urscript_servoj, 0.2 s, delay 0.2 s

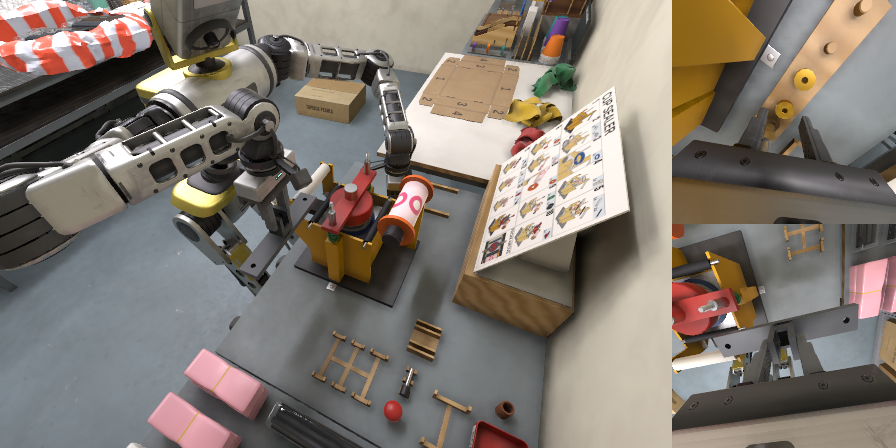R joints 124 55 -103 129 114 -90 70, 317 -191 308, 0 -1 -100, 1 -100 1, 34. L joints 73 44 -95 100 75 -76 -98, 429 184 60, 0 0 -100, -39 92 0, 44. Torso joints 377. Base. Camera 624 -506 749, -33 58 -74, 89 45 -5
servoj([2.1602, 0.9673, -1.8062, 2.2491, 1.9821, -1.5757, 1.2282]) # right
rq_move(176) # right
servoj([1.2720, 0.7639, -1.6498, 1.7510, 1.3017, -1.3290, -1.7180]) # left
rq_move(152) # left
set_torso([0.377])
set_base([0.000, 0.000, 0.0000])

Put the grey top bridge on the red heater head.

servoj([2.1895, 0.6107, -1.7371, 2.0068, 2.1059, -1.5530, 1.3421]) # right
rq_move(254) # right
servoj([1.2719, 0.7648, -1.6498, 1.7517, 1.3012, -1.3281, -1.7180]) # left
